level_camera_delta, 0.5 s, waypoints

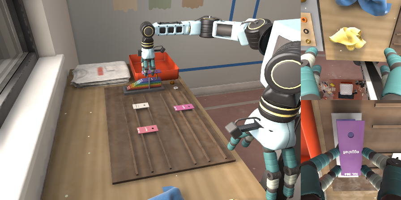R -18 508 1083, 0 100 -1, 22 -1 -98, 35, tips 19 -25 131, 19 26 131, -19 26 131, -19 -25 131. L 216 362 313, 0 100 0, -25 0 97, 112, tips 19 66 131, 19 -66 131, -19 -66 131, -19 66 131. Base. Camera 1434, -1 54 84, 100 1 0

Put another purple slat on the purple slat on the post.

R501510510501500500486t500507499i500488497m500488497r500513496 L500500500500500500500 B500500500
